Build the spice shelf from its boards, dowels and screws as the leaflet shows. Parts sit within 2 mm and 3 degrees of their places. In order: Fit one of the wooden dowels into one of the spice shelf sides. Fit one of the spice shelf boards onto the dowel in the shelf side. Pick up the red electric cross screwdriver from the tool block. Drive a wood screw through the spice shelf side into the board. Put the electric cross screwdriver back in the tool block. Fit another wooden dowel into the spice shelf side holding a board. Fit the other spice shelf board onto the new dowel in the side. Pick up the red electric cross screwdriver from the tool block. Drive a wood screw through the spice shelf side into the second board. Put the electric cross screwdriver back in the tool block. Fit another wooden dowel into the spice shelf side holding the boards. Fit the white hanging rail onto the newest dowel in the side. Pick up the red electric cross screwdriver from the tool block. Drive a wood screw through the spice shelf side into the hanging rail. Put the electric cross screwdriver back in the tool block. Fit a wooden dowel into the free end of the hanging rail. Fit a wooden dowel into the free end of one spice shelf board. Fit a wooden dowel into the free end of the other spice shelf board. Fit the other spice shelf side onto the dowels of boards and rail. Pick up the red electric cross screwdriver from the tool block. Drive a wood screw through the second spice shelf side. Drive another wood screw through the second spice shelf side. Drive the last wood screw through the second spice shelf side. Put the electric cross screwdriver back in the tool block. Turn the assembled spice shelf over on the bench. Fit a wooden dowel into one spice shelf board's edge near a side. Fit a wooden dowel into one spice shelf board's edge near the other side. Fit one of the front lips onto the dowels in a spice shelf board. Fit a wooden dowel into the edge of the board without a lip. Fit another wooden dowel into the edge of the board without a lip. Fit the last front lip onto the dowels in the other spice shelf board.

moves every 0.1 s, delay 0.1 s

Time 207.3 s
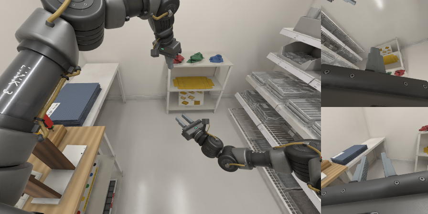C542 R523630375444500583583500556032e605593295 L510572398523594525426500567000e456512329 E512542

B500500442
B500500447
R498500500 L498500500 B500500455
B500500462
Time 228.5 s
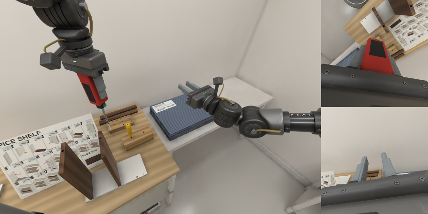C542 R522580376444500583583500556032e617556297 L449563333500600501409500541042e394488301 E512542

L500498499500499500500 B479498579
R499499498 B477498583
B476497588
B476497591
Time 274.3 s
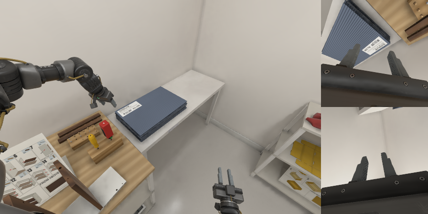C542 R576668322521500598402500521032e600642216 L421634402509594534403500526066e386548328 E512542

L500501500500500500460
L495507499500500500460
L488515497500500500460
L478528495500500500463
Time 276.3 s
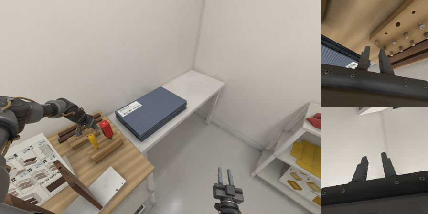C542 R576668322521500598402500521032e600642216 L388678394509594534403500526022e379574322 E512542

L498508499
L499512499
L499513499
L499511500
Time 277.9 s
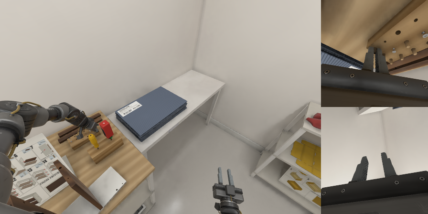C542 R576668322521500598402500521032e600642216 L388685394509594534403500526006e381579322 E512542

L500500501
hold
hold
hold
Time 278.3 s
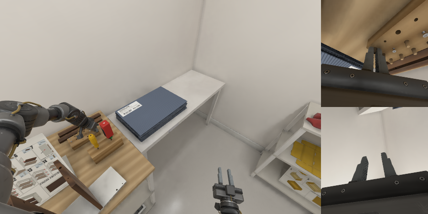C542 R576668322521500598402500521032e600642216 L388685394509594533404500526006e382579322 E512542

hold
hold
hold
hold
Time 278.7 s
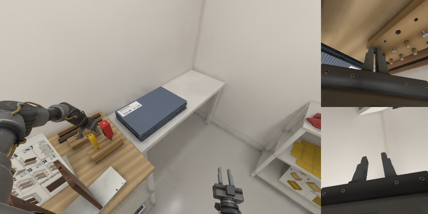C542 R576668322521500598402500521032e600642216 L388685394509594533403500526006e382579322 E512542

L500497500
L500492500
L500484500
L501476498499501500500
L502464496499505500500e485471495
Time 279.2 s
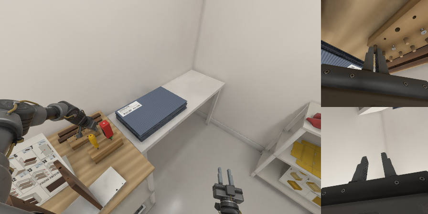C542 R576668322521500598402500521032e600642215 L388682394509594534404499526006e380577321 E512542

L505456492499510500500e481465491
L508450486499516501500e478462487
L512448480499521502500e478462485
L514450477499523502500
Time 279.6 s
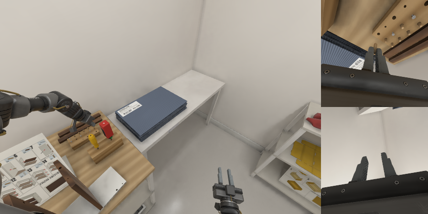C542 R576668322521500598402500521032e600642215 L389665391512594532408499538006e372564318 E512542

L516453475499524502500
L520455471499525502500
L523456467499527502500e483482480
L526460463500528502500
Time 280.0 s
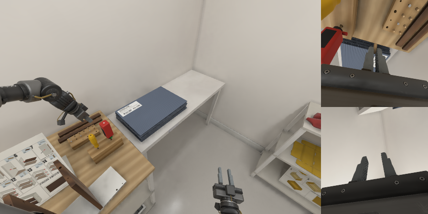C542 R576668322521500598402500521032e600642216 L397643380519595526428496569006e363550308 E512542

L529465460500529502500
L532472458500530502500
L534478455500530502500
L535487453500531503500
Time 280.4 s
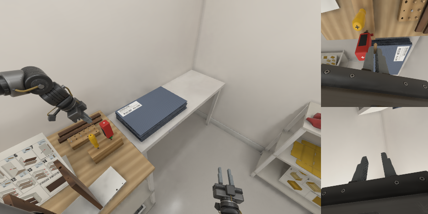C542 R576668322521500598402500521032e600642216 L407631366525595519457494590006e359546303 E512542

L535494452500532503500
L535504451500533503500e505495506
L534512451500533503500e507496510
L532521452499534503500
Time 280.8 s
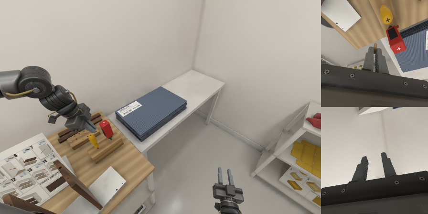C542 R576668322521500598402500521032e600642216 L423629344526596507505491600006e359544304 E512542

L529527455498534503500
L526532459498533502500
L522536463498532502500
L519541465497533502500
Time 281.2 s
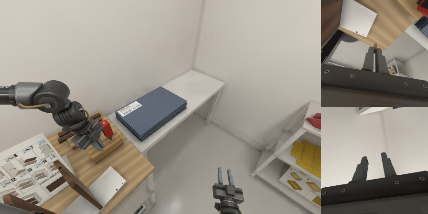C542 R576668322521500598402500521032e600642216 L433638329523597495545494589006e365546311 E512542

L517545467497535501500
L514548470496536500500e532535526
L511550472495536500500
L509552475494535499500
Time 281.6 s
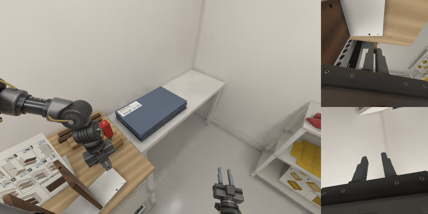C542 R576668322521500598402500521032e600642216 L441659314514597479585499552006e381561325 E512542

L506549478493533498500
L504538484494526498500
L502525490497517499500e517525504
L501513495499509500500e504517499
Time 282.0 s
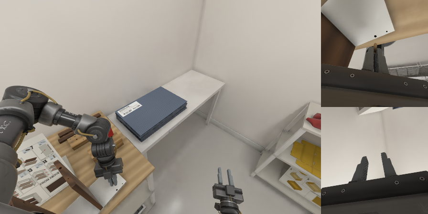C542 R576668322521500598402500521032e600642215 L443677306505594467599500514006e392574330 E512542

Le501508499
L499500500
hold
hold
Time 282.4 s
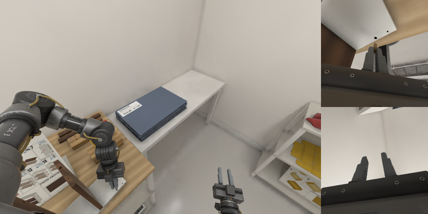C542 R576668322521500598402500521032e600642216 L443679305503594466600500508006e393576330 E512542

E509500
E531500
E564500
E597500
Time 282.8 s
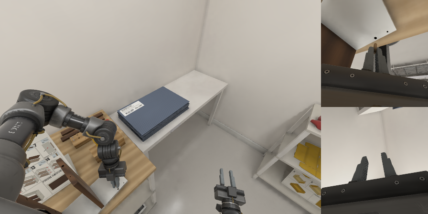C542 R582668317528500596404500528032e599642208 L448679309500594466600500501006e400576337 E516542

E620500
E628500
E620500
E596500
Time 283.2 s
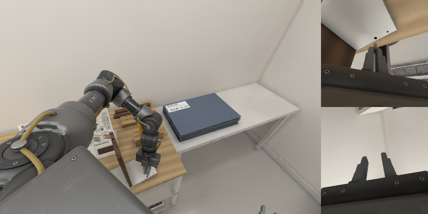C542 R611668273565500576424500565032e581642168 L486679322486594469592500460006e454576368 E541542

E560500
hold
hold
hold
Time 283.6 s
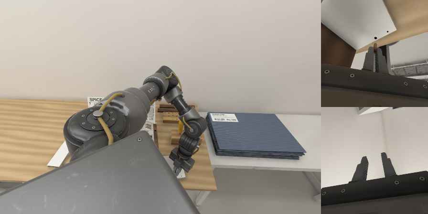C542 R619668233587500550450500587032e556642144 L518679320477594475573500432006e503576374 E560542

hold
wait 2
L499504500
L499508499
L499512499
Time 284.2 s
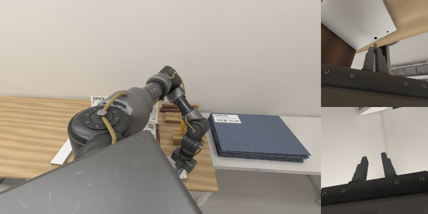C542 R619668233587500550450500587032e556642144 L518679320476594475573500431006e503576374 E561542

L499513499
L499513500
L500511500
L500509500
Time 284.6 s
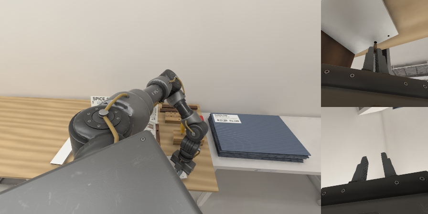C542 R619668233587500550450500587032e556642144 L518685320476594475573500431006e504580373 E561542

L500508500
L500509499
L500510499
L500509499
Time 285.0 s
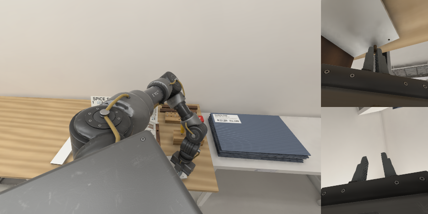C542 R619668233587500550450500587032e556642144 L518687320476594475572500431006e504582373 E561542

hold
hold
L499506499
L499504500
L499503500
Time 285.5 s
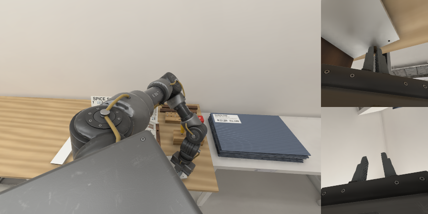C542 R619668233587500550450500587032e556642144 L518687320476594475572500431006e504582373 E561542

L499502500500500500516
L499501500
hold
hold
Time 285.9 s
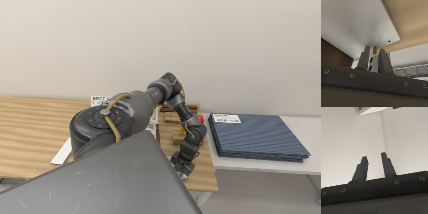C542 R619668233587500550450500587032e556642144 L518688320476594475572500431022e504582372 E561542

R500499500499500500500
R500496500496498502500 L501497500
R499491502491496505500 L502493502
R498484504483491509500 L504486503
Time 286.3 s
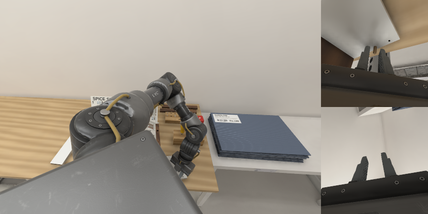C542 R619666233586505551448504586032e558640141 L518687320476594475572500431022e504581373 E561542

R496478505477487512500 L506479503
R494474507474484513500 L509475497e505482503
R492474508474482513500 L511476490e511483500
R492477508478483512500 L513482484
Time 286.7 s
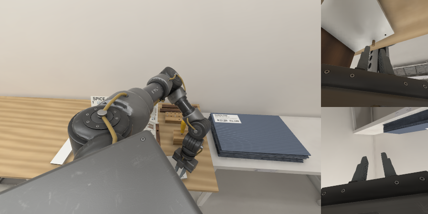C542 R617658235573534559433518572032e568633132 L521679320477594475573500431022e504577374 E561542

R493483507483486509500 L513490481
R493486508486487508500 L512494479
R492487509487488508500 L511496480
R493489507489489507500 L510499481
